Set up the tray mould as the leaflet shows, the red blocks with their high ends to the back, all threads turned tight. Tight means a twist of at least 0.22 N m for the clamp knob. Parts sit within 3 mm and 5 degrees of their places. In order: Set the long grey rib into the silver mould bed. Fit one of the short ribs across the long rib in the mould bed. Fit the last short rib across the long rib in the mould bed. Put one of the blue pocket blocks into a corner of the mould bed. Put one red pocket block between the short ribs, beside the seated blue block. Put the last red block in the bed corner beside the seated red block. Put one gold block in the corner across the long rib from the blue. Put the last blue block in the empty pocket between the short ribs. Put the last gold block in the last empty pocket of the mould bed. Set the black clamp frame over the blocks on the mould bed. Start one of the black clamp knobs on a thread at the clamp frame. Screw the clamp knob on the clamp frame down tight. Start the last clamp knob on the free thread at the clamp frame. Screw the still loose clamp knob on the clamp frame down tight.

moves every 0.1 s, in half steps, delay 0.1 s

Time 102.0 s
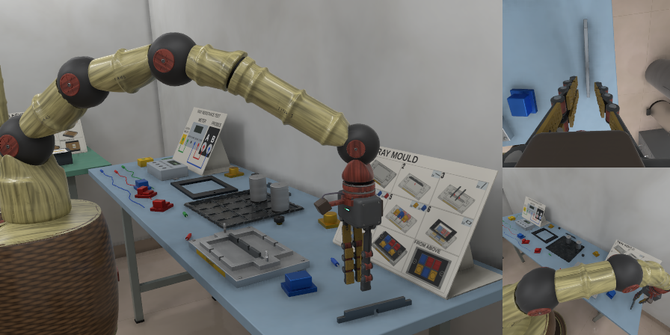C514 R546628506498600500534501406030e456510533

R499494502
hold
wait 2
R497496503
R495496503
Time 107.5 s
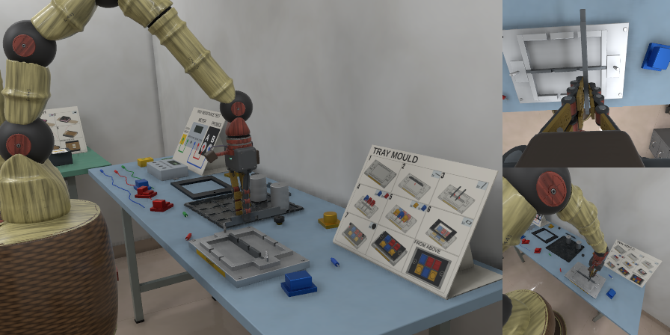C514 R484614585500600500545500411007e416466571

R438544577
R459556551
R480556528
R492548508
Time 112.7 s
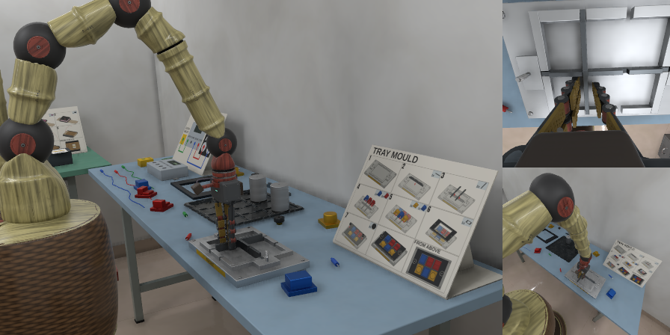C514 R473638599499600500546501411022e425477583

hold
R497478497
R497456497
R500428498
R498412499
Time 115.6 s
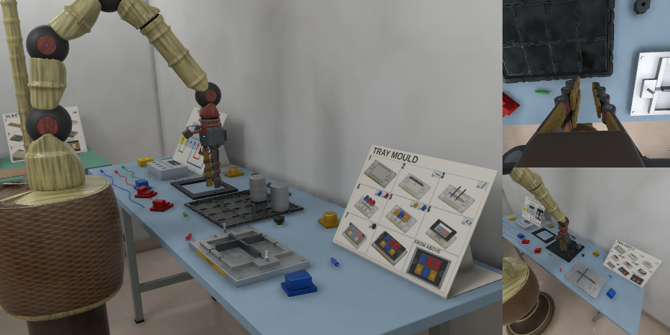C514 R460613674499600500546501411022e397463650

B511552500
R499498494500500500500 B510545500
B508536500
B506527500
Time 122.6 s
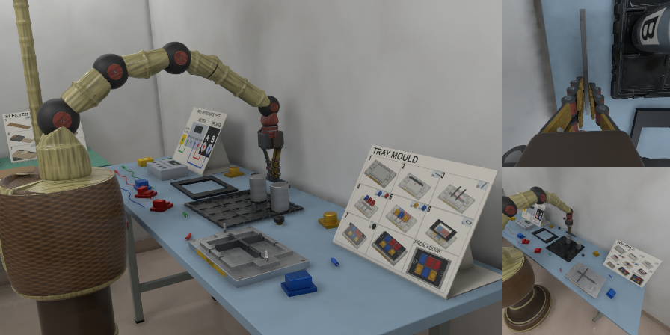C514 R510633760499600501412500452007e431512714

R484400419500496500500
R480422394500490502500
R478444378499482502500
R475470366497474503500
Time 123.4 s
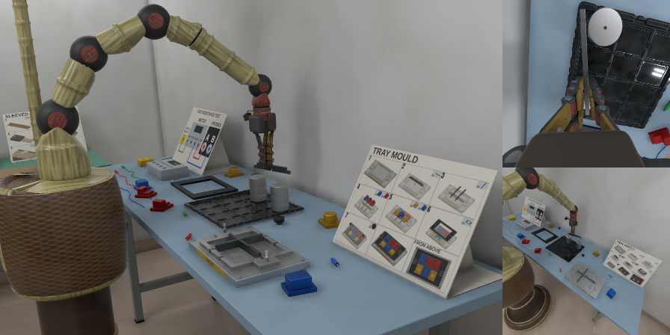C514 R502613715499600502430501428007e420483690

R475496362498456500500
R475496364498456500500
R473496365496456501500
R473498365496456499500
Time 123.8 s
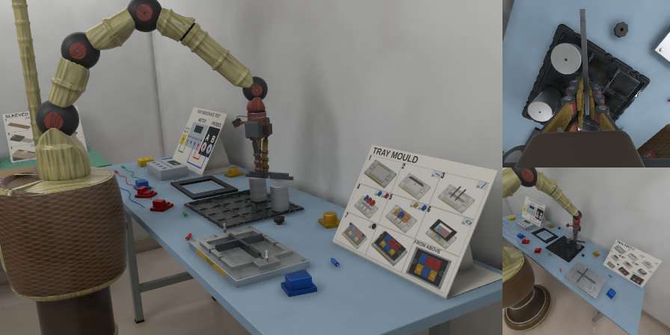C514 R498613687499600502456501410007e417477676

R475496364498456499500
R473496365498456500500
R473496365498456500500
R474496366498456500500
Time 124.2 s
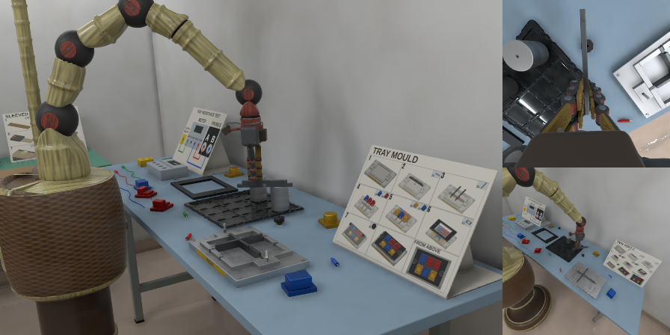C514 R493613659499600502487501401007e413474663

R474496366498456499500
R474496366498456499500
R474496366498456499500
R475496366496458501500
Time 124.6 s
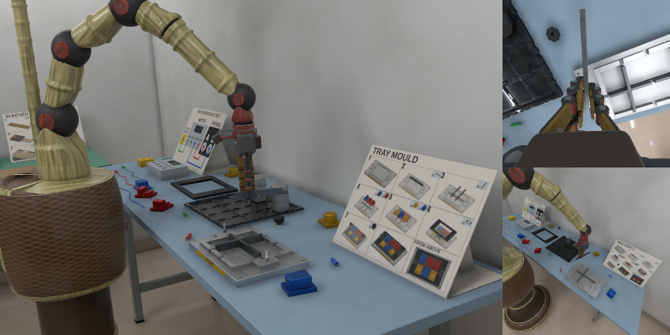C514 R488613631499600502519502402007e411474650

R474498366496462501500
R474506366498470500500
R474514370498478499500
R477530382498488499500
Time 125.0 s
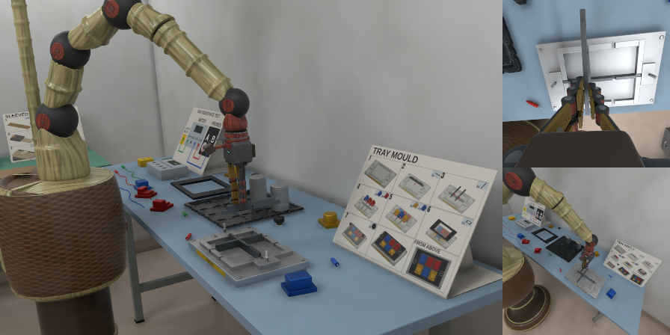C514 R483615603498600502543502410007e410476636

R480544402
R486556435
R492558467
R497546488
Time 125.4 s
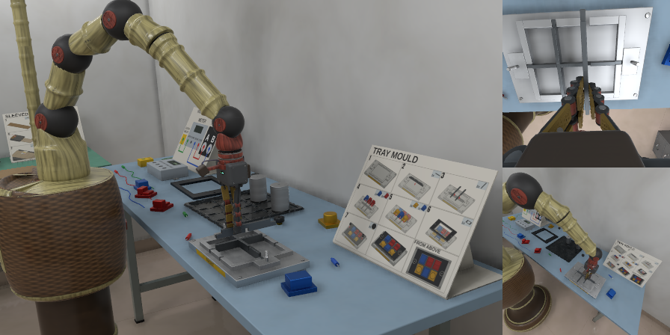C514 R480625585499600501546502411007e412484625

R498530499
R499510502
R497502503
hold
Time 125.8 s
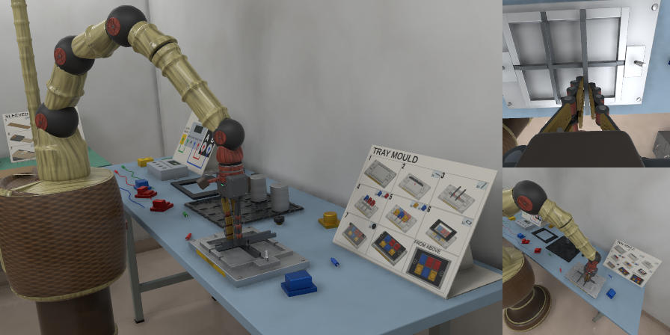C514 R479631585499600500546501411007e414488622

hold
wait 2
R499494504
hold
hold
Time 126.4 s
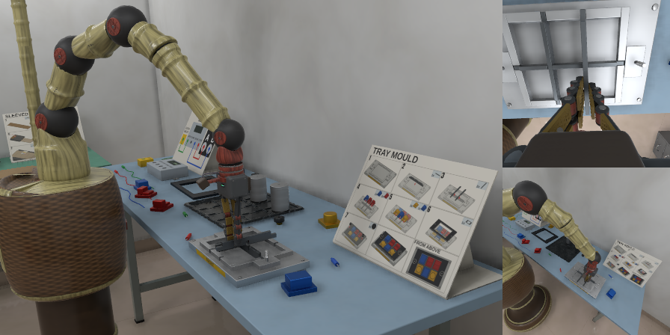C514 R480631585499600500546501411007e414488622

hold
R499496502
R501496504
R505498503500498500500
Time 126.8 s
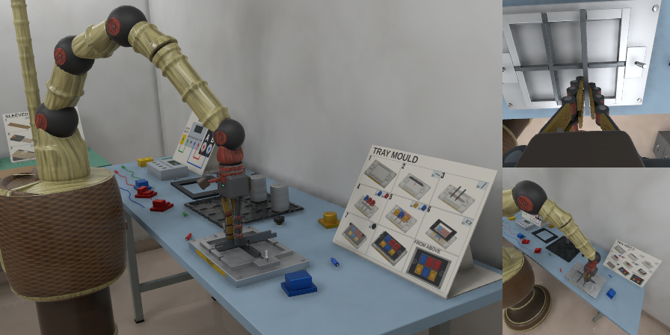C514 R480631585499600500546501411007e414488623

R505498503
R503498503
R500500502
R498502500
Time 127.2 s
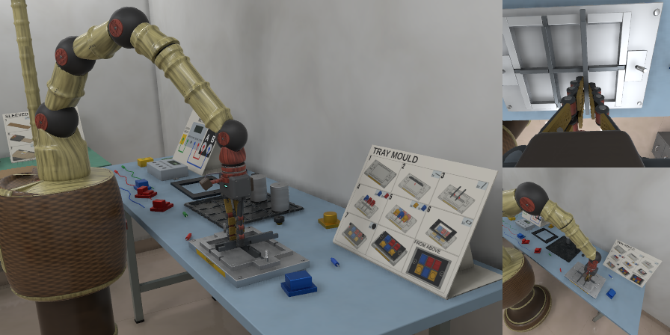C514 R481632586499600500546501411007e415489623

R498504500
R498504500
R496506501
R496506501
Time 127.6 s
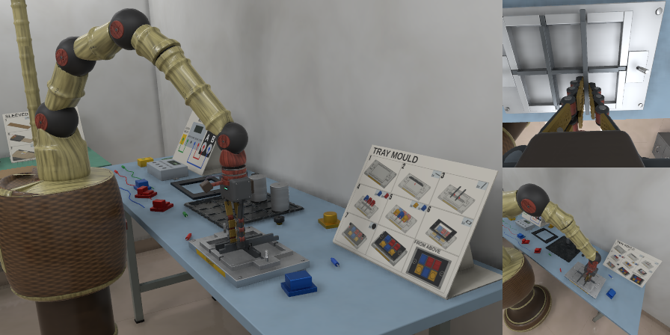C514 R481634586499600500546501411007e416490622

R496506501
R498504500
R498504500
R497506503
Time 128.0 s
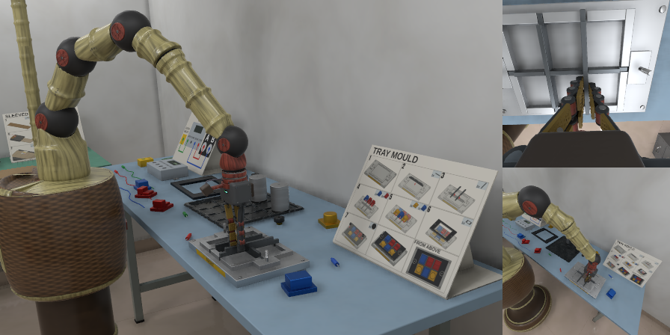C514 R481636585499600500546501411007e417491622

R497506503
R497506503
R497504503
R496504501
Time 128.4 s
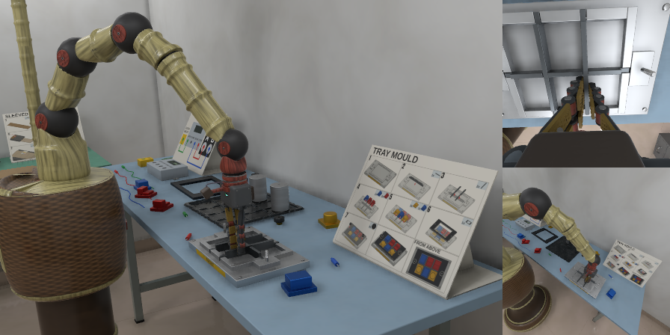C514 R481638586499600500546501411007e417493622

hold
hold
hold
R499500502500500500515
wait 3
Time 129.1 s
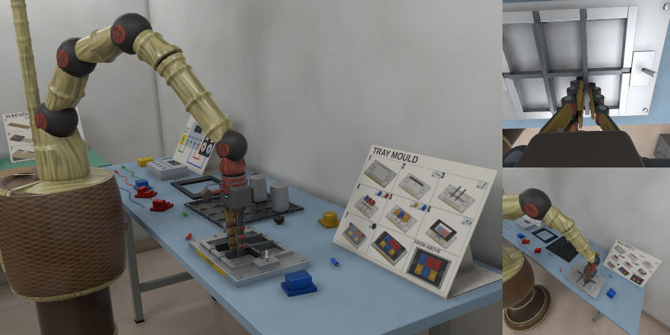C514 R481639586499600500546501411007e418493621

hold
hold
R496494501
hold
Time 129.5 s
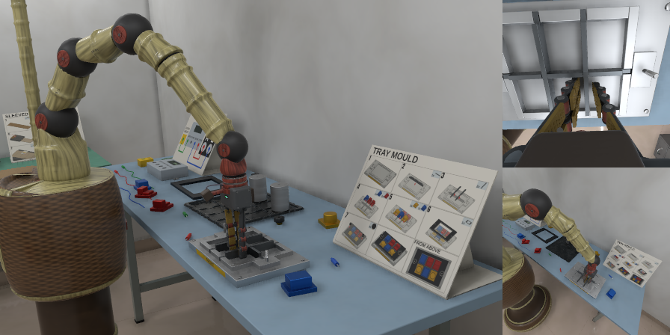C514 R481639586499600500546501411022e418494621

hold
hold
R498476500
R499452502500500500540
R496426507500500500540
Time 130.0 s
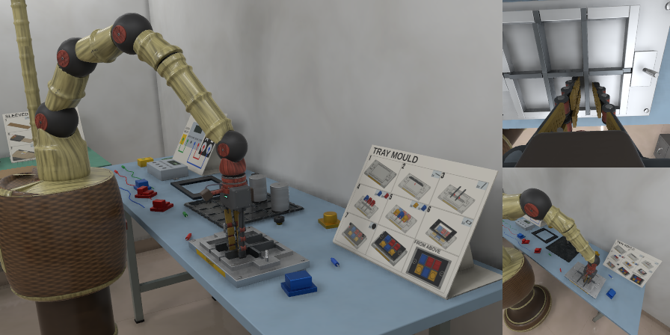C514 R481638586499600501546501411022e417493621

R489414521500500502540
R478412546500500500540
R463424577500500500540
R453444602500500500540
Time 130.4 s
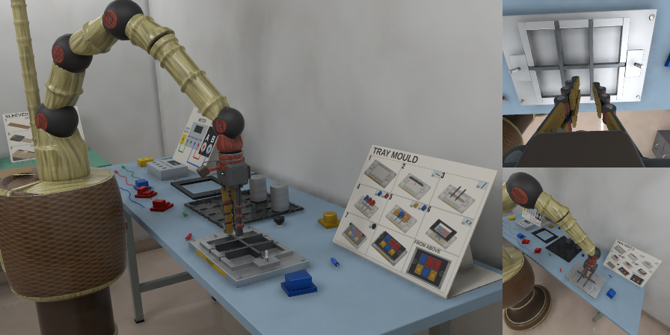C514 R479622590499600500546501411025e411481627

R446462616500500502540
R444480623502498501535
R444488625
R442494625
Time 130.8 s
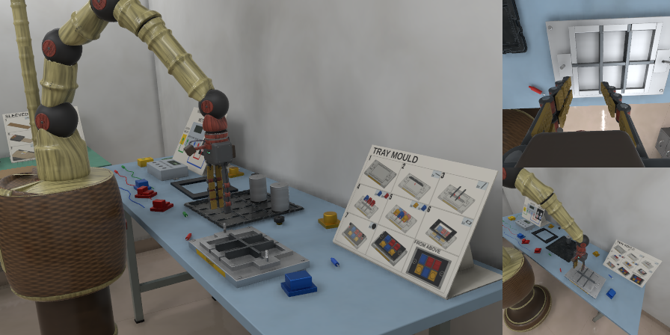C514 R469614613500600500546500411059e400469640

R442496625
R440498626
R442498625
R442498625
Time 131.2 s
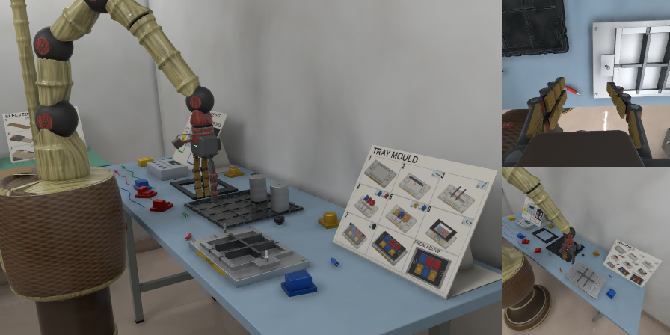C514 R457613638500600500547500412076e392463653

R442496625
R442496625
R440498626
R440498624
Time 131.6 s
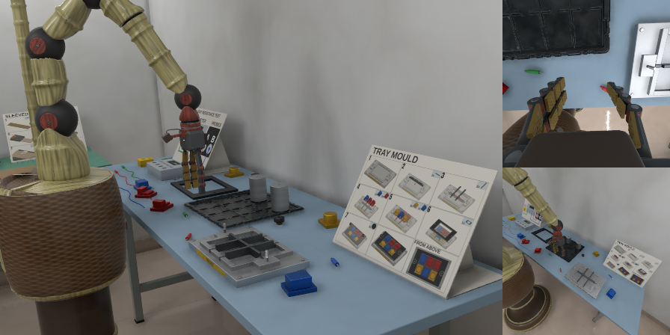C514 R445613664500600499547499411076e384459664

R440496624
R440496624
R440498624
R439498622
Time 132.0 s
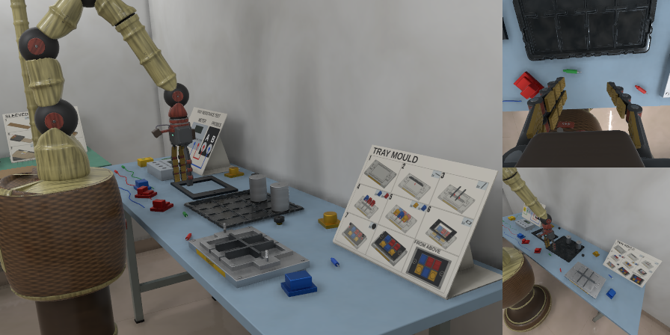C514 R433613689500600499547499412076e376457674

R437496622505498503500
R435496623
R435496621
R435496621
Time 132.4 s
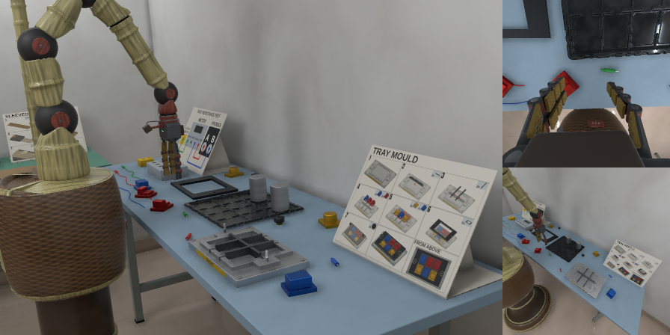C514 R420613714500600499547499412076e371456683

R434496619
R434496619
R432496619
R432496619
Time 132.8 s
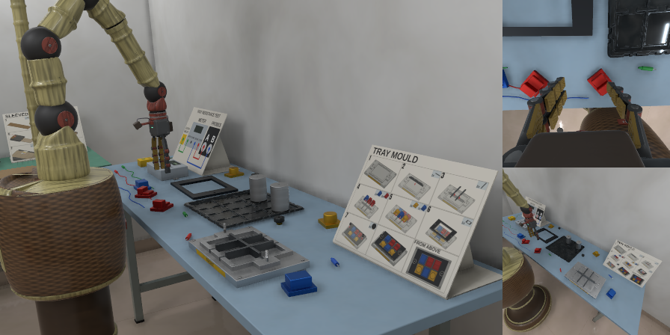C514 R407612739500600498547499412076e367457693

R430496618
R430496618
R430498618
R432502618
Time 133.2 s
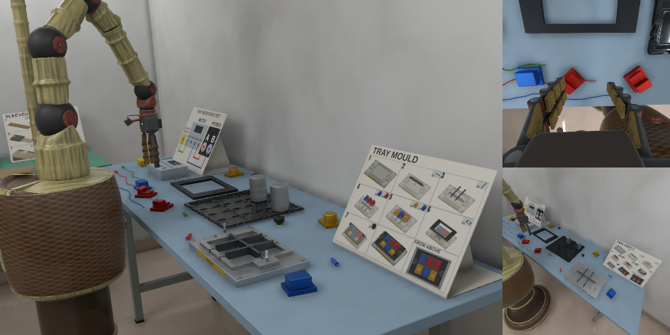C514 R393612763500600499547499412076e363460706

R431508616
R436516608
R443526594
R456536573
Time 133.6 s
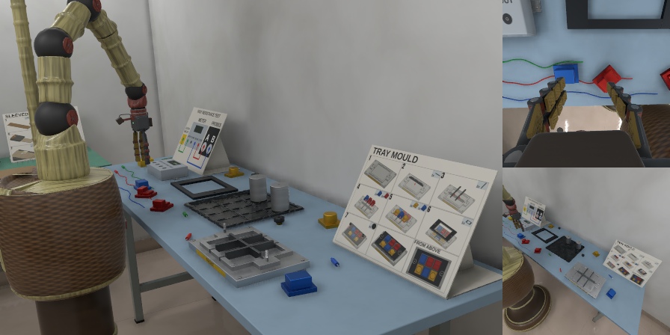C514 R379614787500600499547499412076e359466720

R469542551504500501500
R482536527
R492528510
R496514501
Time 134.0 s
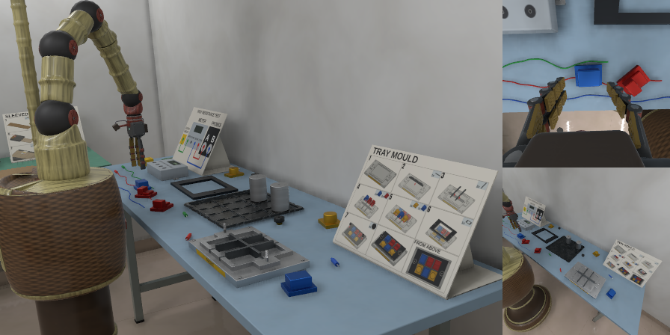C514 R372622799499600499547500412076e357473730

hold
hold
hold
R500498498
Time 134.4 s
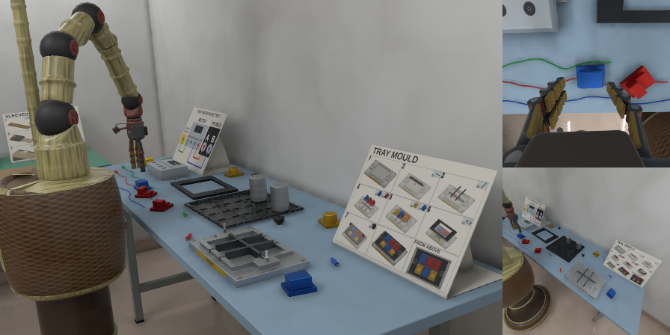C514 R372625799499600500547501412076e357475732

hold
R501498496
hold
hold
R499496496
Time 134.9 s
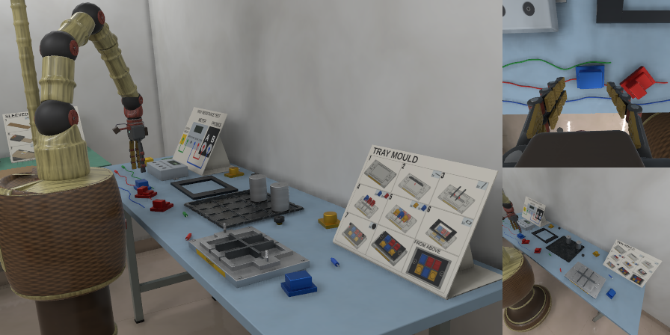C514 R372625799499600500547501412076e358475732

hold
hold
R500514492
R501532485500498500500
R503548485
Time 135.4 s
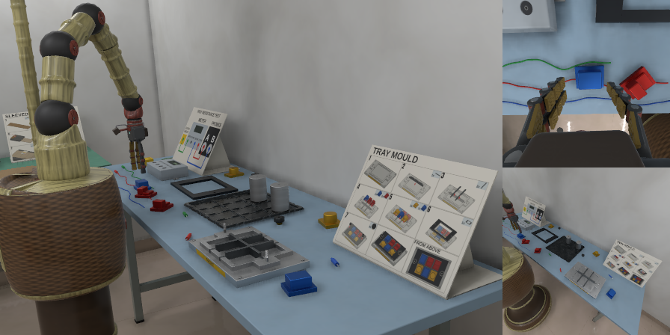C514 R372627798499600500547501412076e358475732

R502550489
R501542494
R499526496
R500510498
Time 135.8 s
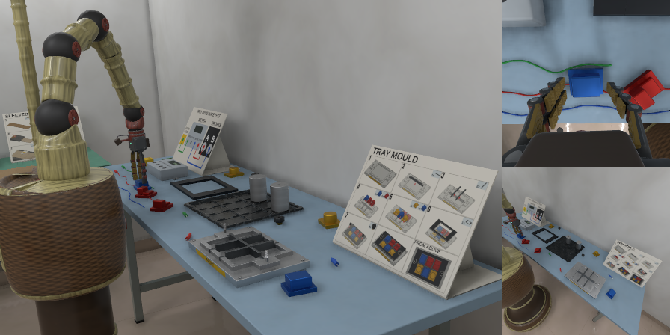C514 R373637796499600500548500412076e359481736

hold
hold
R498496499500500500466
hold
hold
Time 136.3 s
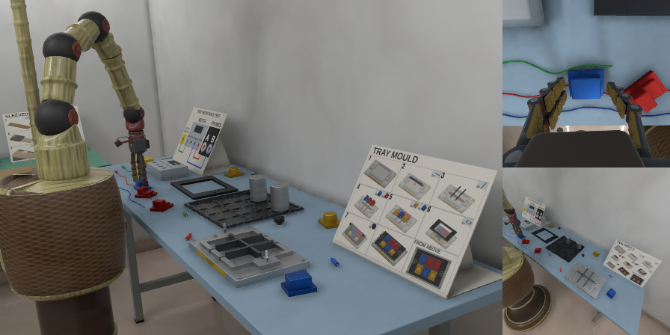C514 R373638796499600500548501412076e360482737

hold
hold
hold
hold
